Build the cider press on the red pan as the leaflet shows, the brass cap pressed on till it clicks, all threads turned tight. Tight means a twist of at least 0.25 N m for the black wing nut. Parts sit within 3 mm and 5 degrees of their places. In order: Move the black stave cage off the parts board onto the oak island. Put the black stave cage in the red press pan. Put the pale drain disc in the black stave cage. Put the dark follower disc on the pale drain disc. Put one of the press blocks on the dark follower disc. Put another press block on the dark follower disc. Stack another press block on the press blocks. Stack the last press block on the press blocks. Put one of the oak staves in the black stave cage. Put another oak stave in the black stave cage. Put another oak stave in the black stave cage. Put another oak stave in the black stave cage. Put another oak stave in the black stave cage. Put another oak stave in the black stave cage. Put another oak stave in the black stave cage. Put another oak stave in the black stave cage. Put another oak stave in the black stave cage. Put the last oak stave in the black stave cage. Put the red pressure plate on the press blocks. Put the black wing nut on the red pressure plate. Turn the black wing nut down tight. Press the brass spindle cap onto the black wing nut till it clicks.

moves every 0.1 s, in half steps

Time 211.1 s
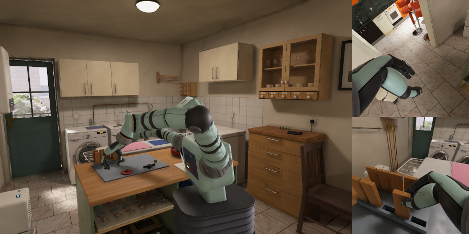C507 R373623687445574462443500582008t512530605i518550606m503551606e473578647 L432575464499596528590489542030t512482604i518440605m503439605e517522421

R502492498t501515495i499491497m500496498
R504472499
R504452497
R507442493t502513495i500490497
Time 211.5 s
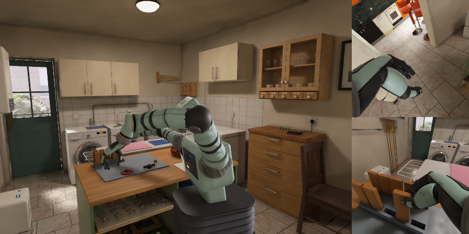C507 R373616687445574462444500583007t512531605i517550606m503551605e473576647 L432575464499596528590489542030t512482604i518440605m503439605e517522421

R512438485
R524440467
R537440448
R532428450500510500500
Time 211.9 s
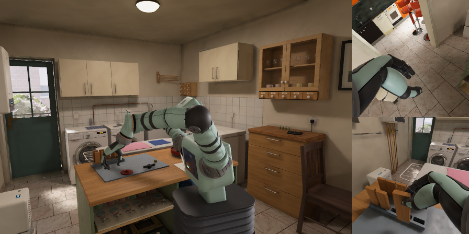C507 R378604679444574463445500584007t512530605i518550606m503551605e482562648 L432575464499596528590489542030t512482604i518440605m503439605e517522421

R519410458498520500500
R506398468498528500500
R497396479500532500500
R496410487500528500500
